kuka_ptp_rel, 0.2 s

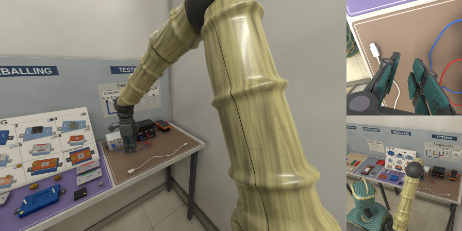R joints 155 8 11 106 -15 -52 -46, 704 -185 87, 0 0 -100, 88 -47 0, 27. Torso joints 409. Base. Camera 126 -53 475, 77 -53 -36, -57 -82 0

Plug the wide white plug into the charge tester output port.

PTP_REL {A1 1.68, A2 2.70, A3 2.41, A4 3.70, A5 -4.26, A6 0.65, A7 -8.09}
